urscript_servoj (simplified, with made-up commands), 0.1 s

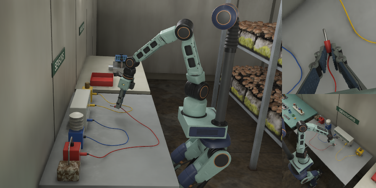R joints -37 17 -54 124 22 33 -10, 464 -100 96, 24 -10 -97, -36 -93 1, 14. Torso joints 266. Base. Camera 508 1724 802, -9 -94 -33, -100 7 6
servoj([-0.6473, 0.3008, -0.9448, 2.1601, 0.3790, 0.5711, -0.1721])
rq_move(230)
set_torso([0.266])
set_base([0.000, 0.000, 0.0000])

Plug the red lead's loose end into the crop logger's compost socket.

servoj([-0.5794, 0.3513, -0.8096, 2.0944, 0.4493, 0.5742, -0.3040])
rq_move(255)
